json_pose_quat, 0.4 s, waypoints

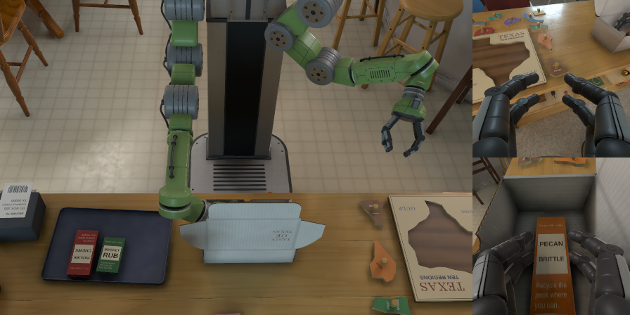R 653 -13 30, 0 79 -61, 100 0 0, 49, tips 18 -33 146, 18 32 146, -18 33 147, -18 -32 147. L 440 418 128, 78 -29 -56, -35 -94 0, 36, tips 18 26 147, 18 -26 147, -18 -26 147, -18 26 147. Base. Camera 1335 -118 1216, -62 5 -78, 3 100 4
{"right": {"position": [0.653, -0.013, 0.030], "rotation": [0.310, -0.635, -0.635, -0.312], "gripper": 0.049, "thumb": [0.018, -0.033, 0.146], "index": [0.018, 0.032, 0.146], "middle": [-0.018, 0.033, 0.147], "ring": [-0.018, -0.032, 0.147]}, "left": {"position": [0.440, 0.418, 0.128], "rotation": [0.082, 0.869, -0.156, 0.462], "gripper": 0.036, "thumb": [0.018, 0.026, 0.147], "index": [0.018, -0.026, 0.147], "middle": [-0.018, -0.026, 0.147], "ring": [-0.018, 0.026, 0.147]}, "base": [0.000, 0.000, 0.000]}

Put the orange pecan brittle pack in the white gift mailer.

{"right": {"position": [0.652, -0.013, 0.029], "rotation": [0.311, -0.637, -0.633, -0.311], "gripper": 0.095, "thumb": [0.018, -0.056, 0.147], "index": [0.018, 0.056, 0.147], "middle": [-0.018, 0.038, 0.147], "ring": [-0.018, -0.039, 0.147]}, "left": {"rotation": [0.084, 0.870, -0.161, 0.459], "thumb": [0.018, 0.025, 0.146]}}
